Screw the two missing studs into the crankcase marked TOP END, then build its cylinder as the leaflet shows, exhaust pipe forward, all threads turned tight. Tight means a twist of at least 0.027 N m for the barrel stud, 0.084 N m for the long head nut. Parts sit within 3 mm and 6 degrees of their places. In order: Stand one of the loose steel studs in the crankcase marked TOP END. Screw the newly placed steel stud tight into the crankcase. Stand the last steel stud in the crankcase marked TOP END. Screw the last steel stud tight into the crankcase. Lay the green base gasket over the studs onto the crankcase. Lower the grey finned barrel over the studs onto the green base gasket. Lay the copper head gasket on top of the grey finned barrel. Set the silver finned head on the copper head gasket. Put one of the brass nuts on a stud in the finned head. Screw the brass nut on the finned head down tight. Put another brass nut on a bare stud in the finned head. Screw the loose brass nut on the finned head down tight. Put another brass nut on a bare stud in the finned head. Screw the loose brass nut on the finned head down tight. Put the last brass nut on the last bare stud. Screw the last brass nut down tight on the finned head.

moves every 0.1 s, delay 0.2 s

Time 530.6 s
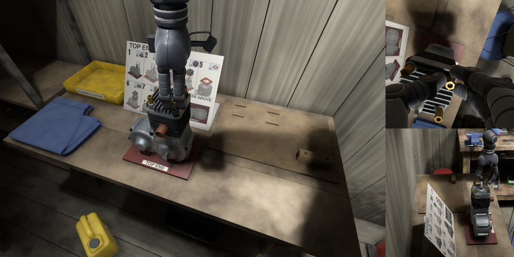C548 R489574342500600500481500402006t500483676i515509678m485516678e591452314

R496499496499551500500e503512510
R496499497499550500500m500487495e502512510
R495499497500550499500e501512511
R495499498500550499500e501511511
R494499498500551500500i500497499m500486495e501511510
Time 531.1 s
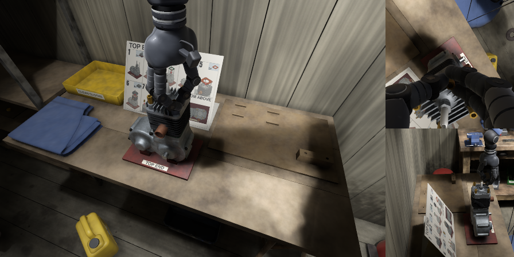C548 R489574341500600500411500454000t500488676i515502674m485514678e593457318

R495499499500547500500t500509496i500498499m500491497e502510509
R496499499500535500500t500502499i500499500m500498499e501508507
R497499499500517500500t500499500i500502500m500501500e501505504
R499499499500491500500t500498500i500503500m500502500
R500499499500469500500t500497500i500505500m500503500e501496495
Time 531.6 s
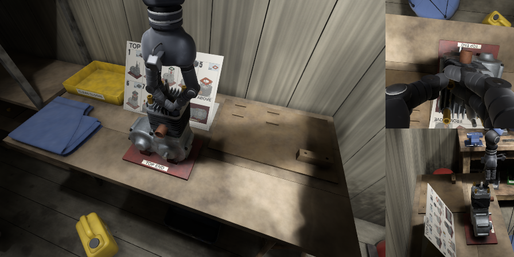C548 R487575340500600500406500534000t500487676i515501674m485514678e593461322

R501499499500456500500t500495500i500509501m500505500
R502499500500451500500t500493500i500512502m500506499e501491492
R502499501500449500500t500494500i500512503m500503500
R502499501500449500500t500498500i500509502e500491491
R501499501501450500500t500504500i500499502m500496500
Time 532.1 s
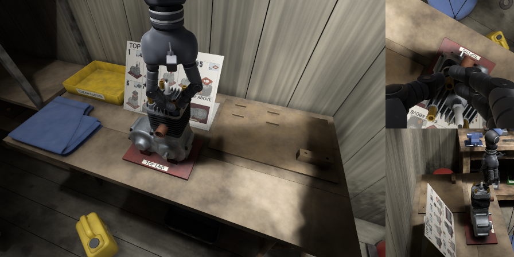C548 R488574340500600500401500483010t500481676i515510675m485519678e593459320

R500499502501450500500t500504500i500498501m500495500e498490491
R500499502500450500500t500504501i500497501m500495500
R499499502500450500500t500504500i500495500m500495500e497491492
R499499502501451500500t500504500i500495500m500495500
R499499501501461500500t500505500i500495500m500499500
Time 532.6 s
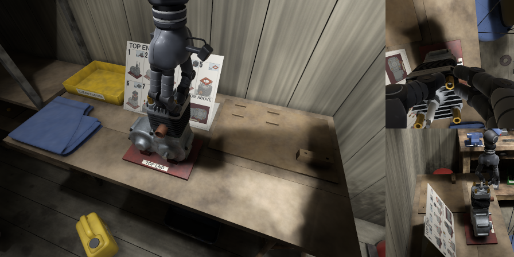C548 R489575342501600500453500412011t500482676i515514678m485517678e592454315

R499499501500475500500t500500501i500495500
R499499499500501500500t500504498i500497498m500495498e501500500
R499499497500526500500t500509495i500494496m500490496e503504503
R498499496500542500500t500513493i500493495m500487495
R498499496500548500500t500513494i500493497m500487495
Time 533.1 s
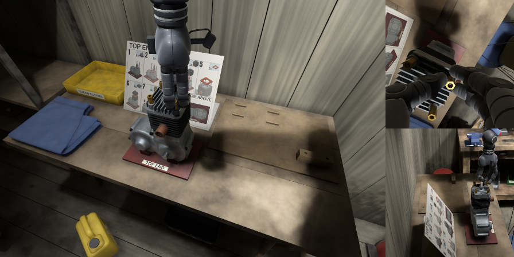C548 R489574343500600500504500400003t500485677i515508678m485515679e591451313

R497499496500550500500e504510509
R497499496500550500500e502509508
R496498496499551499500t500512495m500487495e502510509
R495499497499551500500e502512510
R496499498500550500500t500513494i500498499e502511510
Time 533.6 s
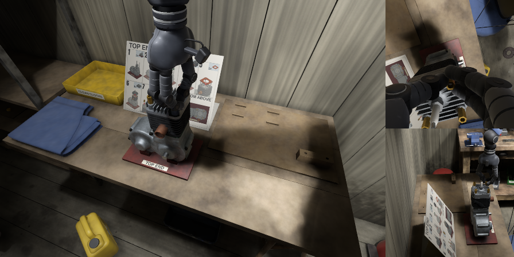C548 R489575341500600500428500430000t500487675i515501674m485514678e593455316

R495498498500550500500e502511510
R495499499500550499500t500512495e500512511
R495499499499542500500t500506498i500499500m500494498e500510508
R496499499500531500500t500499500i500501500m500501500
R497499499500517500500t500498500i500502500m500502500
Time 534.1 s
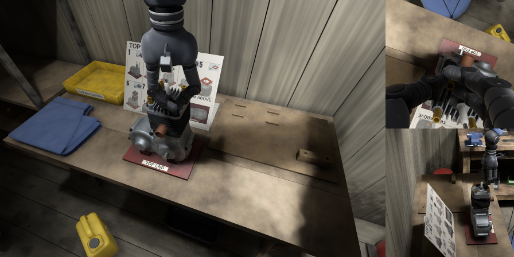C548 R488575340500600500401500514000t500487676i515501674m485513678e593461321

R498499499500507500500t500497500i500503500m500503500
Rt500497499i500505500m500503499
Rt500494500i500511502m500505500
Ri500513503m500503500
R499499499500498499500t500497501i500512503
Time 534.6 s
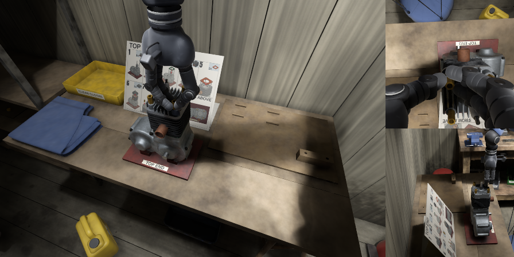C548 R487574340500600500410500543004t500484676i515504674m485516678e593462323

R500499499500485499500i500508502
R500499499500469500500
R501499499500458500500e503493493
R502499499500452500500
R502499500501450500500i500501501e501490490
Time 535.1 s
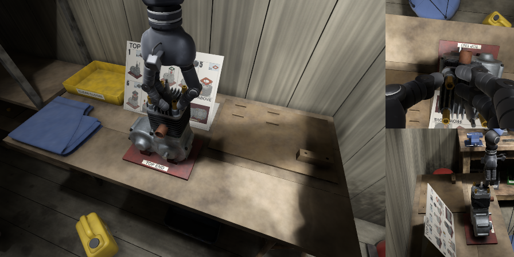C548 R487574340501600500402501522016t500479677i515518677m485519678e593461322

R501499501501449500500
R501499501500450500500t500505500i500496501m500495500e500490491
R501499502500450500500i500495500
R501499502500450500500t500505500i500494500m500495500
R500499502500449500500t500505500i500494500m500495500e498491492
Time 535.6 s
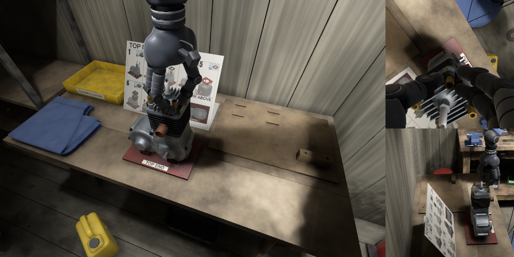C548 R489574341501600500421500438016t500480677i515519678m485519678e592456317

R499499502501450500500t500501500i500494500m500499500
R499499502501457500500i500494500
R499499501500470500500t500503499i500499499m500497499e498495495
R499499500500493500500t500512495i500494496m500490496
R498499498500519500500t500520491i500488493m500483493
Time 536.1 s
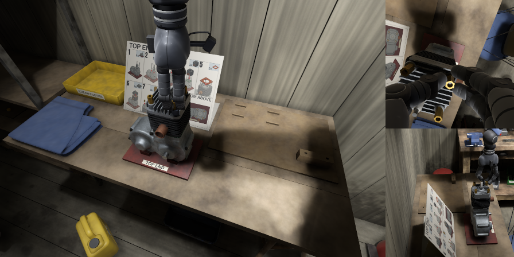C548 R489575343501600500496500400006t500484677i515510678m485515679e591451313

R499499496500538500500t500523488i500484492m500479491e506509508
R498499495500547500500i500488495e506509508
R497498495500551500500e504510509
R496498495500551500500e504511509
R496498496500551500500e503511509
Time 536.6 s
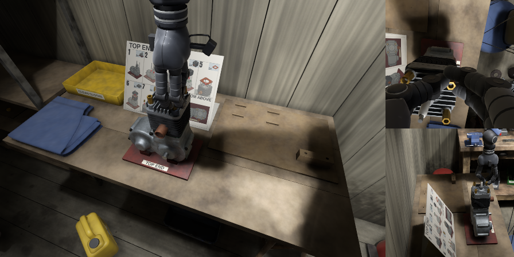C548 R489575342500600500464500407000t500489675i515500673m485514678e592453314

R495498496500551500500e502511510
R495498497499551500500e502512511
R495498498499550500500e501512510
R494498498500551500500e500511509
R494498499500546499500t500513494i500496498m500487495e500510509
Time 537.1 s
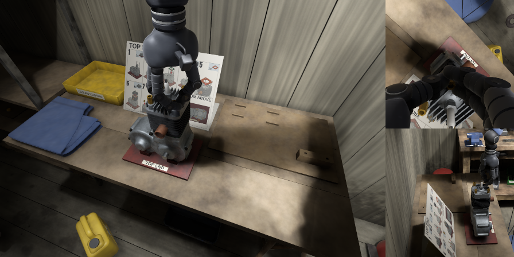C548 R488575341500600500404500472000t500489675i515499673m485514678e593458319

R495498499500534500500t500502499i500499500m500498499e500508507
R496498499500515500500t500499500i500501500m500501500
R499499499500489500500t500498500i500503500m500503500
R500499499500467500500t500497499i500504500m500504500
R502499500500455500500t500494499i500511501m500506499e501492492
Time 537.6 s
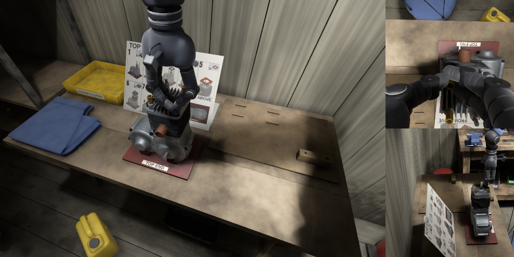C548 R487575340500600500407500537000t500486676i515500674m485515678e593462322

R502499500500451500500t500493500i500514503m500504500
R502498500500450500500t500494501i500513504m500502500
R501499501500449500500t500498501i500510503e500491491
R501499502501449500500t500503501i500500502m500495500
R500499502501449500500
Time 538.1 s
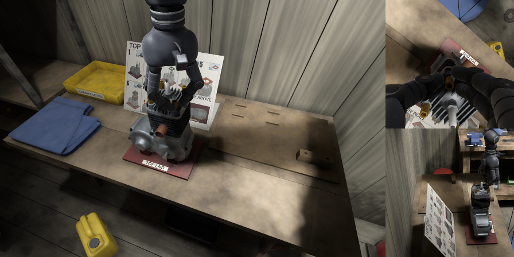C548 R488575341500600499407500464015t500479676i515513676m485520678e593458319

R500499502501450500500t500505500m500495500e498491492
R500499502500449500500t500506500i500496500m500495500
R500498502500452500500t500506500i500496500m500495500e497490491
R499499501500462500500t500505500i500496500m500499499
R499499501501477500500t500500499i500495500m500500499
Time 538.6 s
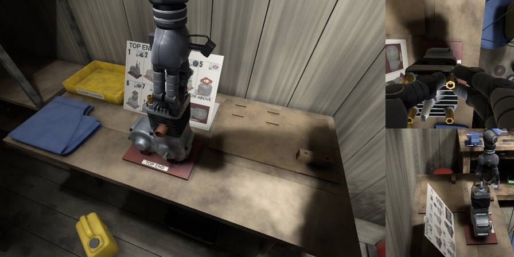C548 R489574342501600500472500404008t500483677i515513678m485516679e591453314

R498499499500504500500t500502499i500500499m500497499
R498499497500528500500t500510496i500495498m500490497e504506506
R498499496500543500500t500519492i500489495m500483494
R498499496500549500500t500525487i500484492m500479491e505510508
R497499496500550500500t500523488i500488494e504511509
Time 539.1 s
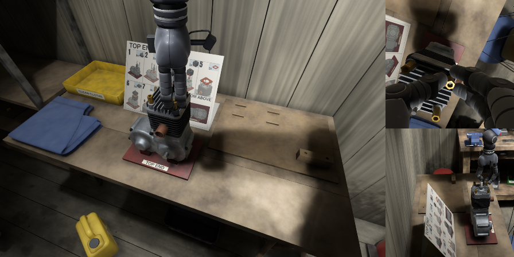C548 R489574342500600500489500401003t500486677i515509677m485515678e591452313

R496499495500550500500i500492496m500479491e503511509
R496499496500550500500e503511510
R495499496499551500500e502511510
R495499497499551500500e501512511
R494499498499551499500e500512510
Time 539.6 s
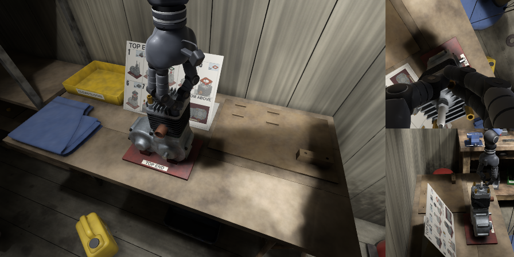C548 R489575341500600500416500445000t500489676i515500673m485514678e593456317

R494499498500550499500t500520490i500494497m500481492e500512510
R495499499500541500500t500509496i500497499m500491497e501510508
R495499499500530500500t500499500i500501500m500501500e501507506
R496499499500516500500t500498500i500502500m500502500
R497499499500506500500t500498500i500503500m500503500
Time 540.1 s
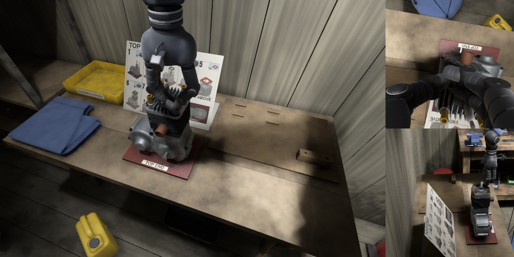C548 R487574340501600500404500529000t500488676i515500674m485514678e593461322

Rt500497499i500504500m500504499
Rt500494500i500512502m500506500
Rt500493500i500514503m500503500
Rt500495500i500513503
R499499499500498500500t500498500i500509503
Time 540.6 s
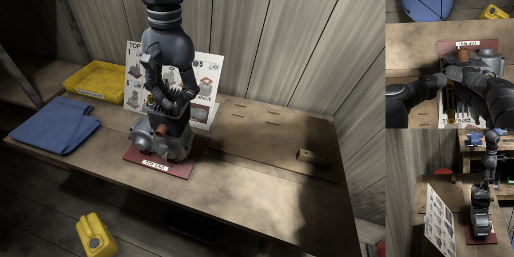C548 R487574340500600500409500542006t500483676i515505674m485518678e593462323

R500499499500485500500
R501499499500470500500t500501500
R502499499500458500500e500492493
R502499499500452500500i500501500
R501499500501450500500
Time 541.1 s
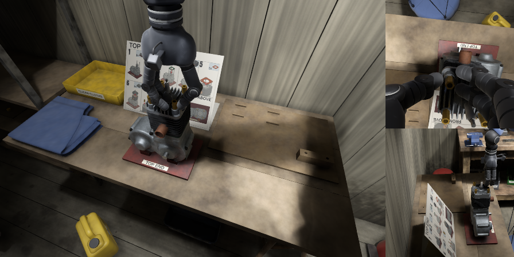C548 R487574340500600500402500522018t500479676i515519678m485520678e594461322

R501499501501450500500e499491492
R502499502500450500500t500504500i500495500m500495500
R501499502500450500500e498490491
R500499502501450500500t500504500m500494500
R499498501501450500500t500504500i500495500m500494500
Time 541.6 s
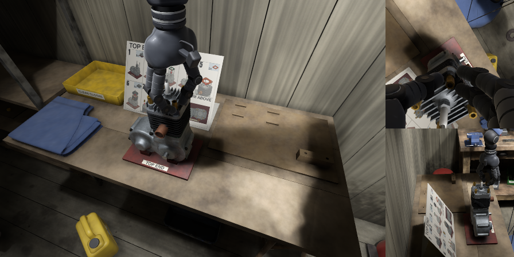C548 R489575341500600500421500438016t500480676i515519678m485519678e593456318

R500499502501450500500t500504500i500495500m500494500e497491492
R499499502500457500500t500499500i500495500m500499499
R499499501500469500500i500495500m500500499
R499500500500491500500t500506498i500496498m500493497
R499499499500513500500t500517493i500489495m500484494e502503501
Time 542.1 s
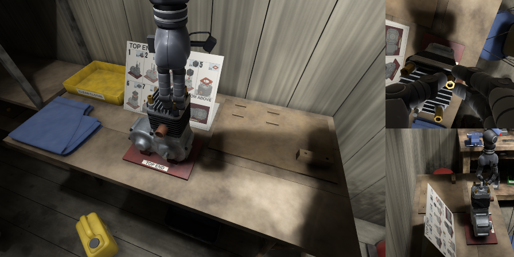C548 R489575343500600500497500400005t500484677i515511678m485514679e591451313

R499499497500531500500t500526487i500483491m500477490
R498499496500542500500t500523488m500477490
R498499496500546499500t500523487m500476489e504509509
R497498496500546499500t500524487i500491495m500475488e502507507
R496498496500547499500e502508508
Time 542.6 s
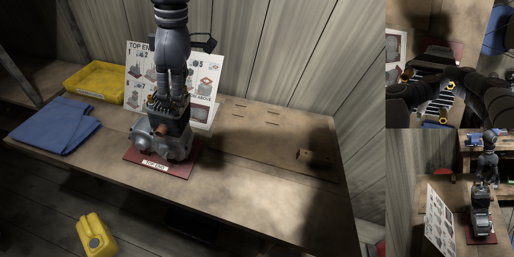C548 R490574342500600500470500404000t500488675i515499673m485513678e592453315

R496498496500547500500e504510509
R496498497500545500500e503510509
R496499497500543500500e502509508
R496498498500535500500
R496498498500524500500t500522488m500476489
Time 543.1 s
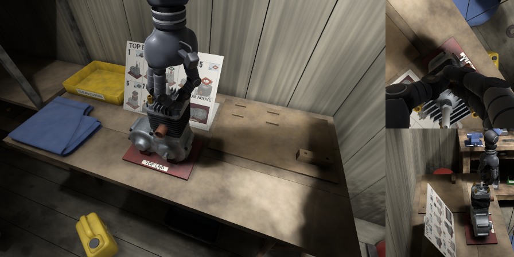C548 R489575341500600500409500458000t500489675i515499673m485513678e593458318

R497499499500513499500t500511495i500496498m500488495
R497498499500505499500t500499500i500501500m500500501
Rt500498500i500502500m500501500
Rt500498500i500503500m500503500
Rt500498499i500504500m500504499
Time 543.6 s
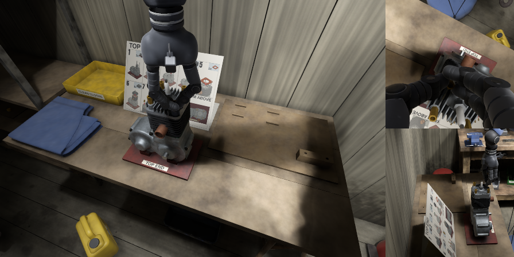C548 R488575340501600500400501495000t500487675i515499673m485514678e593460321

Rt500495500i500512502m500506499
Rt500493501i500514504m500504500
Ri500514504
Rt500498501i500509503
Ri500506502
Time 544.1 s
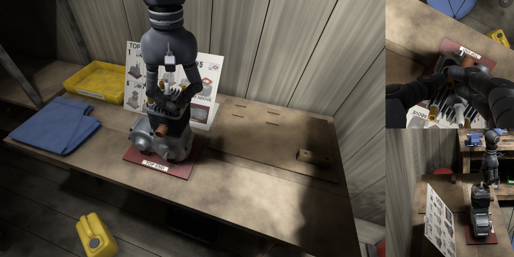C548 R488575341501600500400501495010t500481676i515509675m485519678e593460321

Ri500503501
hold
Ri500501500
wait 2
R499499499500492500500
R500499499500480500500
R501499500500468500500e502495494
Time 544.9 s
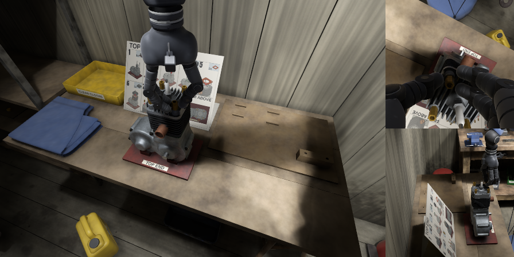C548 R488575340501600500400501495018t500479677i515519678m485520678e593460321

R501499501500459500500
R501499501500455500500e500492492
R501499501500454500500t500501500i500499500m500498500
R500499501500454500500t500505500i500495500m500494500e499491492
R500499502500454500500
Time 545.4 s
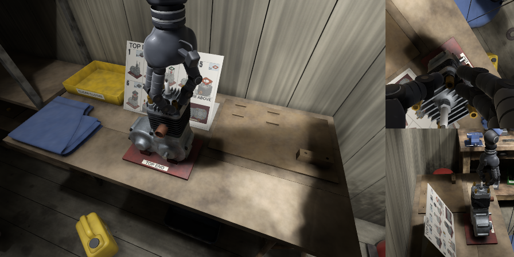C548 R489574341501600500420500440018t500479677i515519678m485520678e593456318

R499499502501454500500t500505500i500495500m500494500
R499499502501457500500t500505500i500495500m500494500e498492493
R499499501500465500500t500505500i500495500m500499499
R499499501500476500500t500500499i500495500m500500499
R499500499500497500500t500499499i500495500
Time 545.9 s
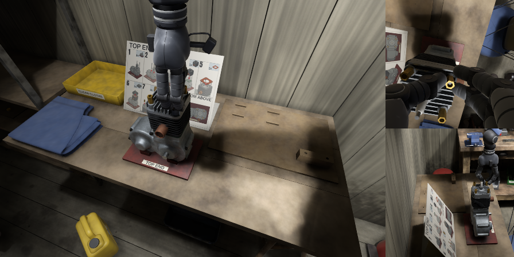C548 R489574342501600500488500401007t500484677i515514678m485514679e591452314

R499499498500521500500t500507497i500496498m500493498e504504503
R499499496500538500500t500518493i500490495m500485495
R498499496500546500500t500526487i500484491m500479491e505509508
R498499496500550500500t500527486i500484492m500476489e504511509
R496499495500550500500e504511510
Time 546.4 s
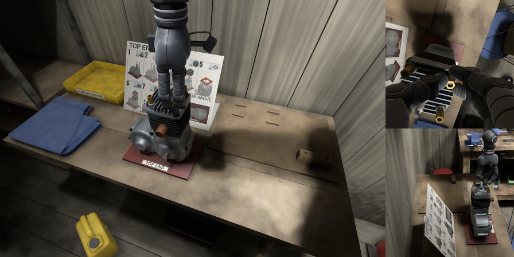C548 R490574342500600500480500402001t500487676i515506676m485514678e592452314

R496499496500551500500e503512510
R495499496499550500500m500475489e502511510
R495499497499550499500e501512510
R494499498500550499500e500511510
R494499498500551500500e501511510
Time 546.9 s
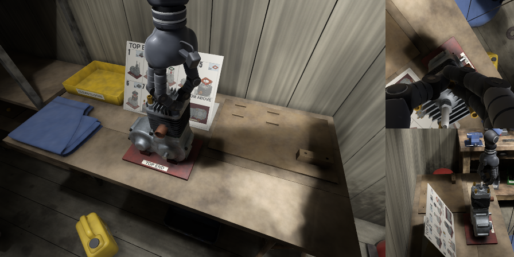C548 R489575341500600500410500456000t500489675i515499673m485514678e593457318

R494499499500546500500e501510509
R495499500500535500500e500508507
R496499500500522500500t500515493i500495497m500484493
R497499500500510500500t500503499i500499500m500497499
Rt500499500i500501500m500501500
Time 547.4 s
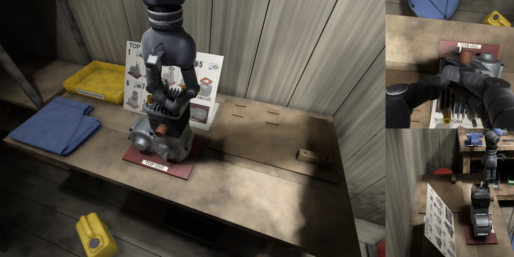C548 R487574340500600500406500534000t500489675i515499673m485514679e593462322

Rt500498500i500503500m500502500
R498500499t500498499i500504500m500503499
Rt500495499i500511501m500506499
Rt500493500i500514503m500504499
Rt500493501i500514504m500502500
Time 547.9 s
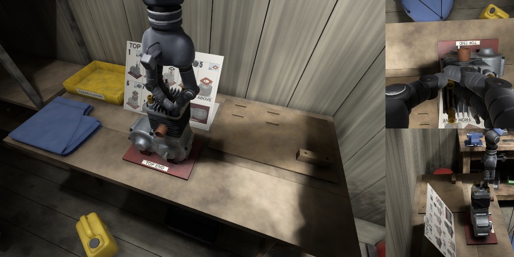C548 R487574341500600500409500542001t500485676i515501673m485516679e593462323

Rt500497501i500510503
Ri500506502
Rt500501500
Ri500502501
hold
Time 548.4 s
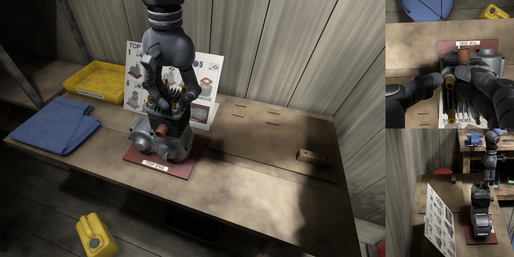C548 R487575340500600500409500542017t500478677i515517677m485520678e593462323

hold
R499499499500484500500
R500499499500466500500
R502499499500456500500e501492492
R502499499500452500500
R502498500501451500500
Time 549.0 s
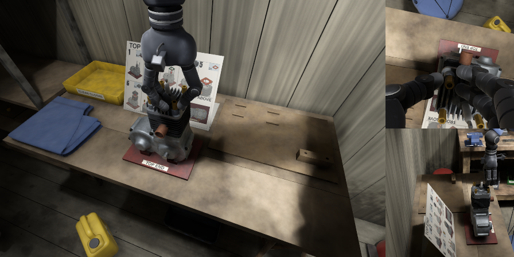C548 R487575340500600500401500512018t500479676i515519678m485520678e593462322

R501499501501449500500e499491492
R501499502500449500500t500505500i500495500m500495500
R500499501500449500500e498490491
R501499502501450500500m500495500
R500499502501450500500t500505500i500495500m500494500
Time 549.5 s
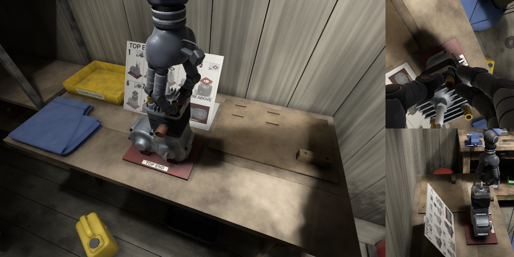C548 R489574341500600499429500430014t500481676i515517678m485518678e593456318

R499499502500450500500t500505500i500495500m500495500e496490492
R499499502500459500500t500499500i500495500m500499499
R499499501501472500500t500499500i500495500m500500499
R499499499501493500500t500504498i500499499m500495498
R499499498500514500500t500515494i500492496m500486495
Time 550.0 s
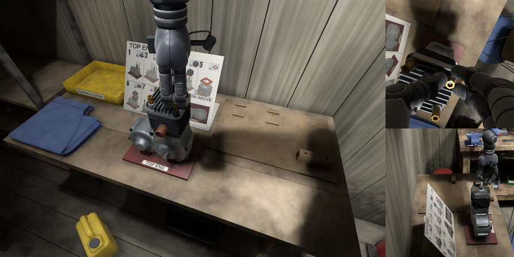C548 R490575343500600499503499400006t500484677i515510678m485515679e591451313

R499499497500530500500t500525488i500485492m500479491e503507506
R498499497500539500500t500524488i500485493m500479491
R498499496500543499500t500521490i500491496e504509507
R498499495499544500500t500523488i500494497m500478490e503509507
R498499494499544500500t500526486i500492495m500477489
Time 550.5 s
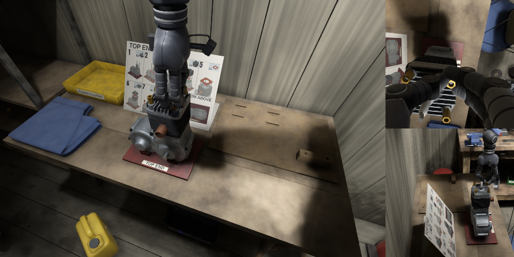C548 R489575342500600500465500406000t500487676i515499673m485513678e592453314

R497499494500544500500
R496499496500543499500m500476489e501510509
R496499497500540499500i500492496e500508507
R496499497499532500500m500474488e501507506
R496499496499522500500t500523488i500493497m500477490
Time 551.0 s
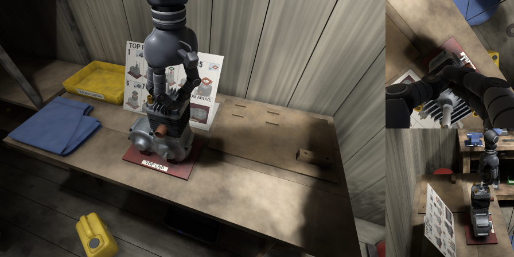C548 R489574341500600500409501458000t500488676i515498672m485514678e593457318

R496499495500512500500t500511495i500497498m500491496
Rt500499500i500501500m500502501
Rt500498500i500502500m500504501
Rt500498500i500503500m500505500
Rt500498499i500504500m500505499
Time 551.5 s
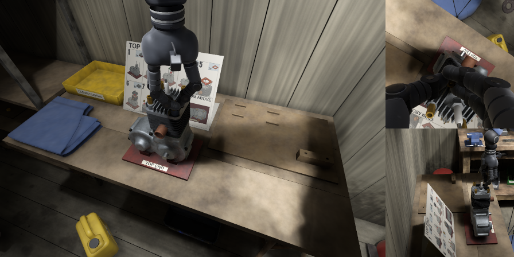C548 R488574341500600500401500485000t500486676i515499673m485513679e593459319

Rt500495499i500512502m500506499
Rt500494500i500515504m500503500
Ri500514504
Rt500499500i500510503
R499499499i500506502
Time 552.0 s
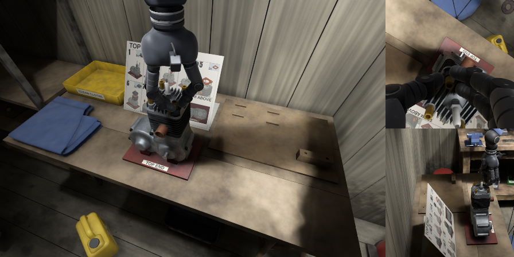C548 R488575340500600500401500484014t500479676i515511675m485520678e593459320

Rt500501500
hold
hold
R499488499
R500475500t500495501i500505501m500504500
R508464507t500487501i500514501m500513500
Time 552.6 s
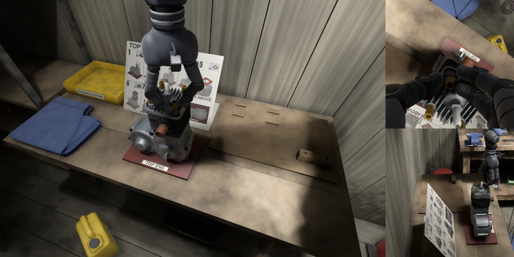C548 R488574340500600500401500484018t500479676i515519678m485520678e593459320

R518461515t500479500i500521500m500520499e515484478
R530463525t500483500m500517500e520486476
R538468532e522490478
R542473535e521493481
R542474535e516491480
